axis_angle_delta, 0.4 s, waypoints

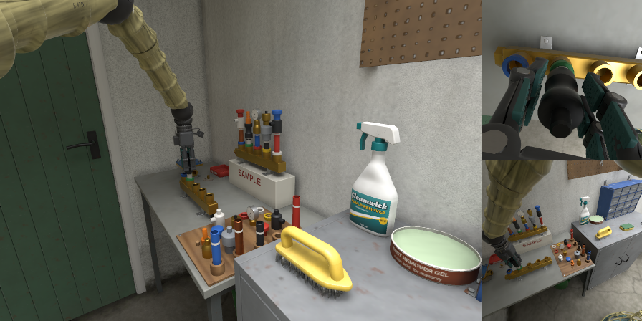R 923 -42 146, 1 -1 -100, -80 -60 0, 43. Camera 15 -543 449, 92 27 -28, 27 -96 -4

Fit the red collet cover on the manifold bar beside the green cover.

position: 0.0 0.0 1.3; rotation: -0.25 0.95 -0.17 0.3; gripper: 4.8
